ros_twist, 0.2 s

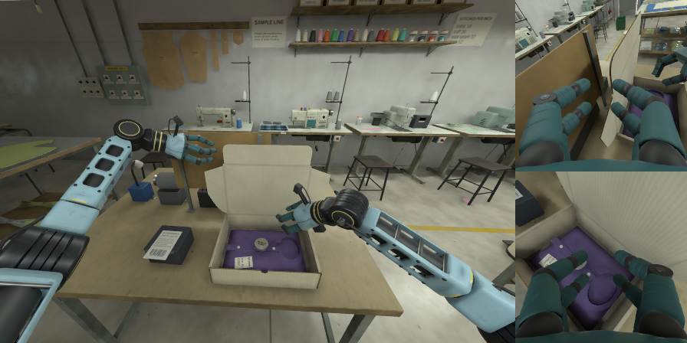R 570 -69 183, 56 49 -67, 70 -71 7, 33, tips 19 -24 131, 19 25 131, -19 25 131, -19 -25 131. L 683 197 363, 44 -82 -36, -90 -40 -18, 27, tips 19 22 131, 19 -22 131, -19 -21 131, -19 22 131. Base. Camera 145 5 581, 88 5 -48, 5 -100 0

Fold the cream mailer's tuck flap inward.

right_twist: {linear: {x: -0.009, y: -0.145, z: 0.028}, angular: {x: -0.10, y: 0.06, z: 0.10}}
right_gripper: {position: 0.027}
right_thumb: {thumb_x: 0.000, thumb_y: 0.014, thumb_z: -0.003}
right_index: {index_x: 0.000, index_y: -0.016, index_z: -0.002}
right_middle: {middle_x: 0.000, middle_y: -0.011, middle_z: -0.002}
right_ring: {ring_x: 0.000, ring_y: 0.011, ring_z: -0.003}
left_twist: {linear: {x: 0.000, y: 0.000, z: 0.000}, angular: {x: 0.00, y: 0.00, z: 0.00}}
left_gripper: {position: 0.028}
left_thumb: {thumb_x: 0.000, thumb_y: 0.000, thumb_z: 0.000}
left_index: {index_x: 0.000, index_y: 0.000, index_z: 0.000}
left_middle: {middle_x: 0.000, middle_y: 0.000, middle_z: 0.000}
left_ring: {ring_x: 0.000, ring_y: 0.000, ring_z: 0.000}
cmd_vel: {linear: {x: 0.000, y: 0.000}, angular: {z: 0.00}}
